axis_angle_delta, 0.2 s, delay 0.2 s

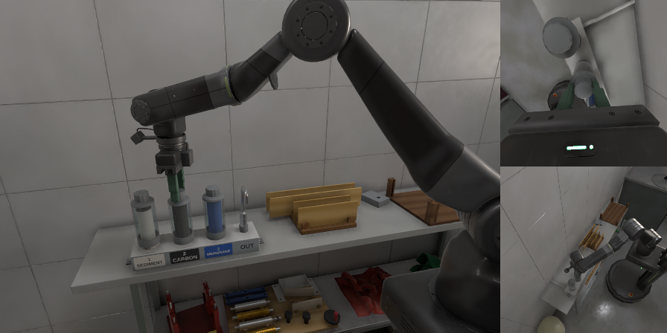R 435 540 182, 0 0 -100, 96 -29 0, 34. Base. Camera -279 491 500, 92 -18 -34, -20 -98 -3

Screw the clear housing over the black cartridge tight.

position: 0.0 0.0 0.0; rotation: -0.46 0.42 0.78 0.1; gripper: 4.7
